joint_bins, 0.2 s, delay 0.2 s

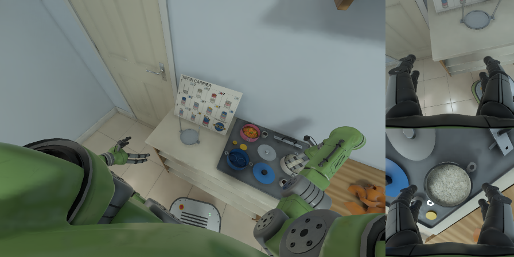R joints 39 8 55 39 46 -128 67, 468 -510 91, 0 0 -100, 50 -86 0, 126, tips 18 -71 147, 18 70 147, -18 70 147, -18 -70 147. L joints 72 -46 57 96 96 -130 49, 330 374 134, 69 -24 -68, -44 -89 -13, 126, tips 18 74 147, 18 -74 147, -18 -74 147, -18 74 147. Torso joints 756. Base. Camera 102 14 771, 55 12 -83, 21 -98 0

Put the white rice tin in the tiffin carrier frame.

128 129 121 128 122 138 123 254 128 128 128 128 128 128 128 128 128 128 128 128 128 128 128 128 128 128 128 255 128 128 128 128 128 128 128 128 128 128 128 128 128 128 128 128
